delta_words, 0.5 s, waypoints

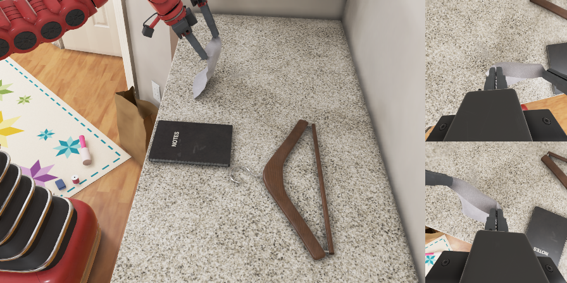R -19 606 959, 49 86 11, 22 -1 -98, 2. L 15 603 1076, 40 88 -24, -16 -19 -97, 1. Camera 757, 1 70 71, 100 -1 0

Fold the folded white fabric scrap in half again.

R right 19 down 31 near 6 ccw 2 open 1 L right 14 down 33 near 6 tipaway 1 ccw 2 open 1
